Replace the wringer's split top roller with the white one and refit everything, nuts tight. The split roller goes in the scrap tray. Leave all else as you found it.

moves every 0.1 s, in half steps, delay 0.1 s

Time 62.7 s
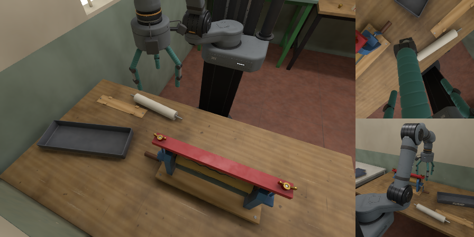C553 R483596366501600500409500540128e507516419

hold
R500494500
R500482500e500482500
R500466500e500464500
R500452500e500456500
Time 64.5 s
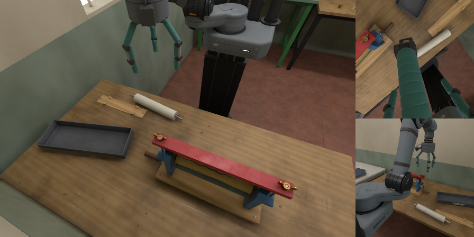C553 R483579366501600500409500540128e508499418

B500545500
B500552500
B499551500
B499543500
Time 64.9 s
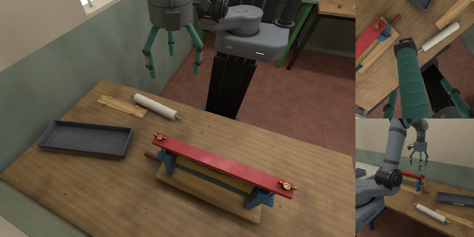C553 R500579358501600500409501540128e524499411

B501530501
B500514500
hold
hold
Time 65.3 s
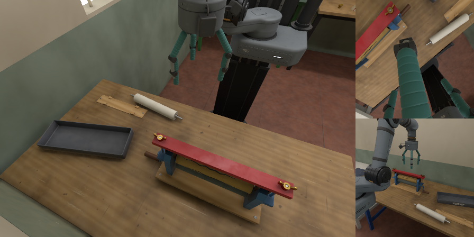C553 R514579352500600501408500540128e538499406

hold
hold
hold
hold
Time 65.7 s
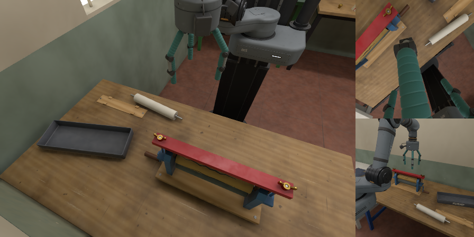C553 R512579353501600500409500540128e537499406

hold
hold
hold
R490508489500504500500
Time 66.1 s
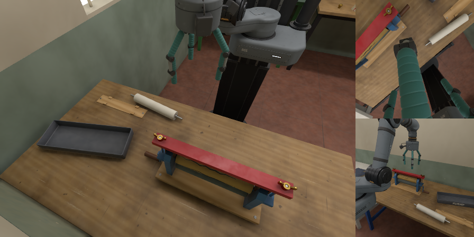C553 R512579353501600500409500540128e537499406

R479518477500512500460
R463530459500518500460
R452540446500524500460
R445546438498528501460
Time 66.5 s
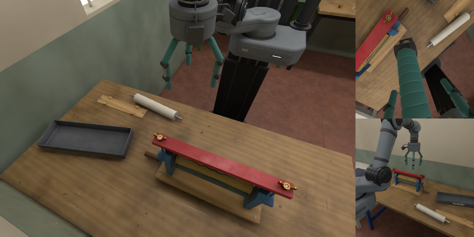C553 R508583348501600501412500548125e534502400

R443550435499530503460
R441550434499530503460
R441548434496530502460
R442546438496528502460
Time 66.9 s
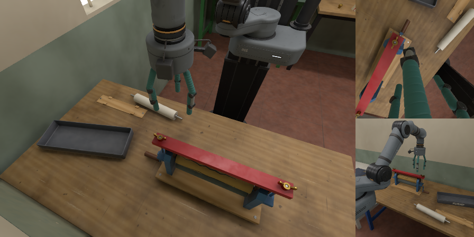C553 R496593334501600502425500566091e525513383

R448540444497526504464
R462530457497520504500
R475520470497512504500
R485508485
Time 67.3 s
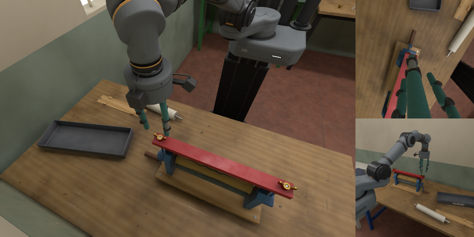C553 R485602322501600501439500579055e518527370

hold
R499500498498500501500
R500500500
R500502500500500500493
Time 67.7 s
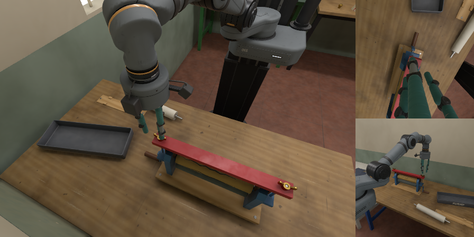C553 R483604320500600500441500580046e518529369

R504514500
R510528497
R508540498
R504544500
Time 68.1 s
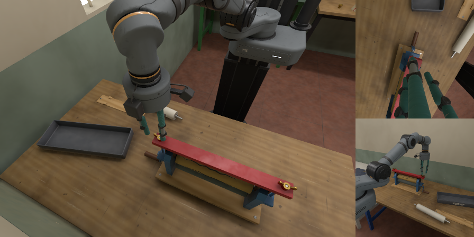C553 R485607320500600500441500580046e518529369

R502538499
R500526500500500500460
R502514499
R502506499
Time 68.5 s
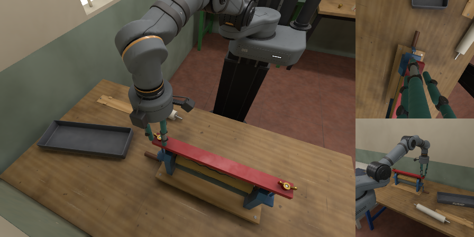C553 R485615320500600500441500581036e517531368

hold
hold
hold
R500500500500460500500
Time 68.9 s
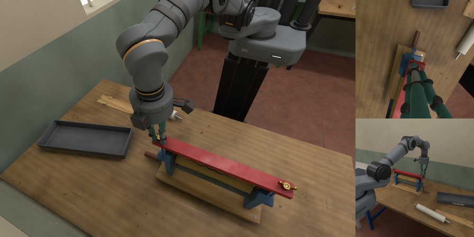C553 R485616320500600500441500580019e517532368

R500500500500422500500e497508508
R500500500500408500500
R500500500500414500538
R500500500500448500500
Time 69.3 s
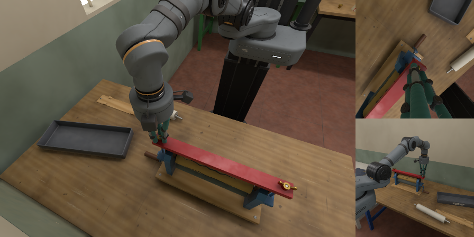C553 R485616320500600501411500545018e517533369

R498500501500482500500
hold
hold
hold
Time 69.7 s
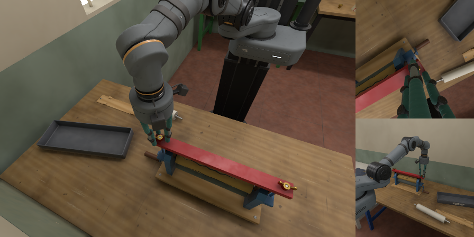C553 R485616320500600501403500523039e517533369

R502500499
hold
R498500501
R490500503
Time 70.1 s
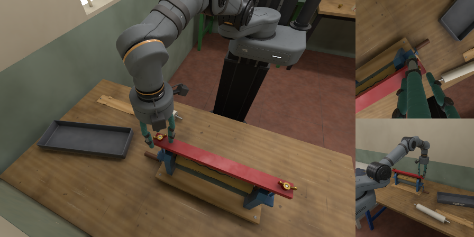C553 R485616320500600501403500523056e517533369

R481500508
R482500525500506500500
R486500541500512500500
R476498544498516501500
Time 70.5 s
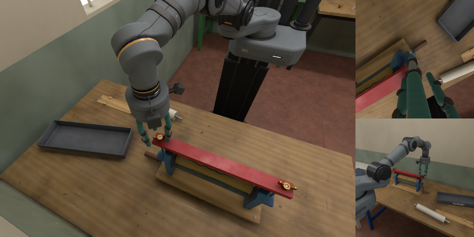C553 R482616322500600501403500525057e515532370

R464498535499516498500
R457500513500516500500
R457502491501516502500
R468500474501514502500
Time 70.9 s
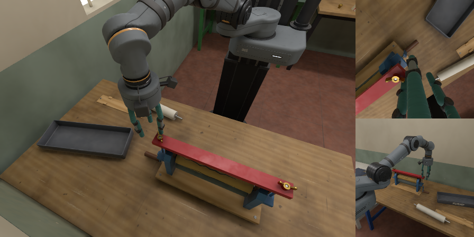C553 R476615329500600500407500536057e511532375

R482500462500514500500
R504500460500516500500
R522500464501516502500
R539500475501514502500
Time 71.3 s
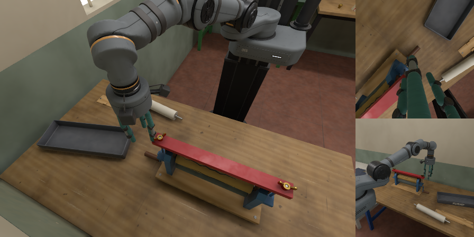C553 R472615322501600500412501547056e510541367

R549500490500514500500
R549498511499516498500
R541498531499516498500e515450542
R525498548499514498500e505456549
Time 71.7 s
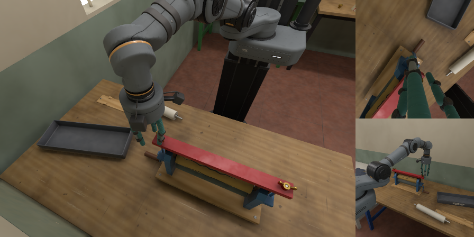C553 R481616320500600500418500557055e515535368

R507498553499514498500e498466548
R487498548501516497500e487484536
R471500535502516499500
R459502517502514499500
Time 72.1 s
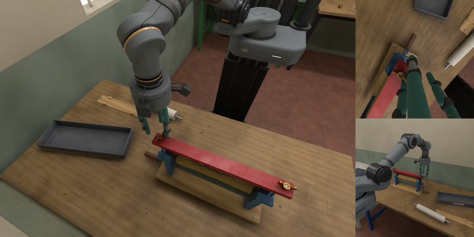C553 R483615330500600500425500566057e515527377

R456502498500514500500
R465500480500514500500
R478500466500514500500
R498500458500516500500
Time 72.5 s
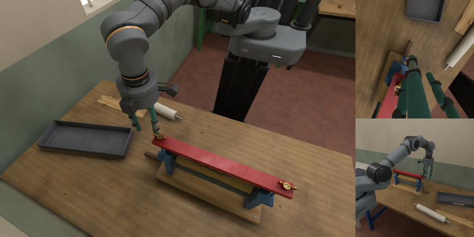C553 R475615330500600500433500574056e511532376

R517500459501516502500
R536500470498514501500
R547500482498514501500
R549498504500516500500
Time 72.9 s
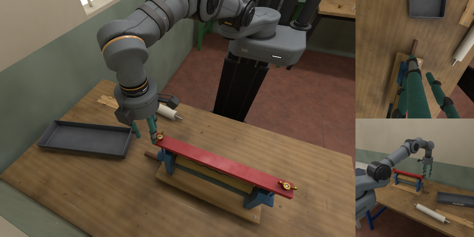C553 R477615323500600500442500581055e513535370

R548498522500516500500
R535498540499514498500
R515498551499514498500
R493500547499514498500
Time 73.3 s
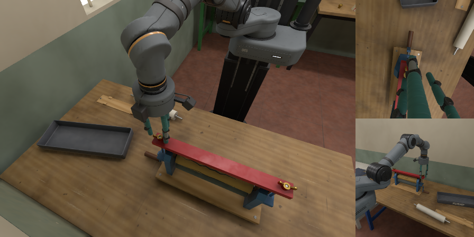C553 R486615326499600500452500588056e517527375

R475500538502514499500
R462498522502516499500
R459500503500516500500
R464500483500514500500
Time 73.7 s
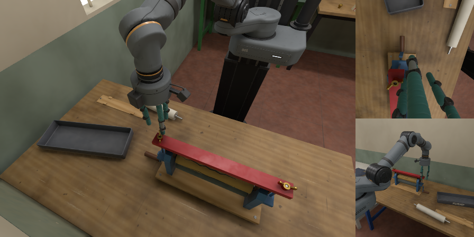C553 R482615334500600500463500593057e515525381

R472500467500516500500
R493500456501516502500
R513500455501516502500
R532500463499514503500e518512482
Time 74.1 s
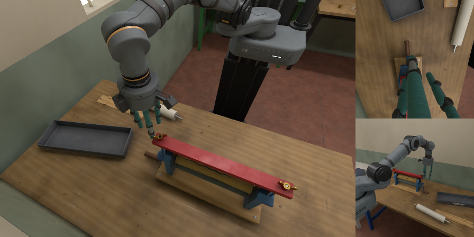C553 R477615328501600500474500596056e512531374

R544500477498514501500e521492493
R549500499500514500500e526476511
R555500514499514498500e524466524
R542500532499514498500
